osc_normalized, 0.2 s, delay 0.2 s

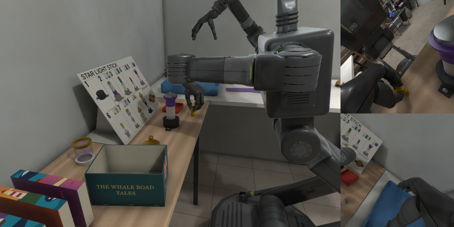R 375 -403 334, 0 0 -100, 100 0 0, 96, tips 15 -12 123, 21 106 124, 4 106 125, -13 107 122, -28 104 102. L 374 -107 42, 0 0 -100, 93 -36 0, 8, tips 15 -33 124, 24 -55 126, 6 -57 125, -10 -40 65, -21 -39 59. Base. Camera 198 812 415, 28 -88 -39, -96 -29 -3

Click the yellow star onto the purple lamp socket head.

[0.000, 0.000, 0.000, 0.000, 0.000, 0.000, -1.00, 0.000, 0.000, 0.000, 0.000, 0.000, 0.000, 0.000, 0.000, 0.000, 0.000, 0.000, 0.000, 0.000, 0.000, 0.000, -0.001, -0.002, 0.030, 0.000, 0.000, 0.000, 1.00, 0.002, -0.006, -0.006, 0.000, 0.000, 0.000, 0.000, 0.000, 0.000, 0.000, 0.000, -0.007, -0.001, -0.001, -0.007, 0.000, 0.000, 0.000]
